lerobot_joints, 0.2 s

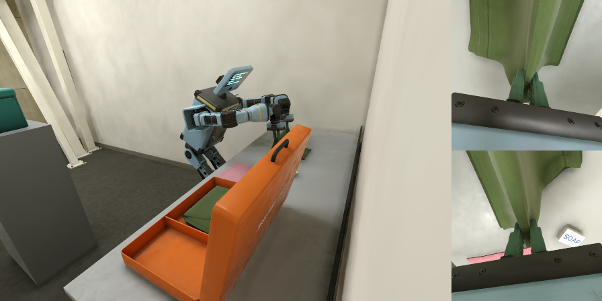R joints 129 22 -92 78 -88 89 -34, 608 -108 148, 11 0 -99, 99 0 11, 12. L joints 124 21 -85 78 87 -94 -34, 605 100 147, 11 0 -99, -99 2 -11, 10. Torso joints 361. Base. Camera 1060 -1458 678, -50 78 -39, 86 51 -7
{"right_j1.pos": 128.6, "right_j2.pos": 21.5, "right_j3.pos": -91.9, "right_j4.pos": 77.8, "right_j5.pos": -88.0, "right_j6.pos": 89.1, "right_j7.pos": -33.5, "right_grip.pos": 11, "left_j1.pos": 124.3, "left_j2.pos": 20.5, "left_j3.pos": -85.3, "left_j4.pos": 77.8, "left_j5.pos": 87.0, "left_j6.pos": -93.5, "left_j7.pos": -33.8, "left_grip.pos": 9, "t1.pos": 360.9, "forward.pos": 0.0, "left.pos": 0.0, "turn_left.pos": 0.0}

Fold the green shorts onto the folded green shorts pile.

{"right_j1.pos": 131.1, "right_j2.pos": 21.6, "right_j3.pos": -90.8, "right_j4.pos": 78.0, "right_j5.pos": -87.5, "right_j6.pos": 90.8, "right_j7.pos": -33.3, "right_grip.pos": 6, "left_j1.pos": 127.1, "left_j2.pos": 20.6, "left_j3.pos": -84.4, "left_j4.pos": 77.9, "left_j5.pos": 87.9, "left_j6.pos": -95.0, "left_j7.pos": -33.7, "left_grip.pos": 5, "t1.pos": 360.5, "forward.pos": 0.1, "left.pos": -0.2, "turn_left.pos": 0.0}
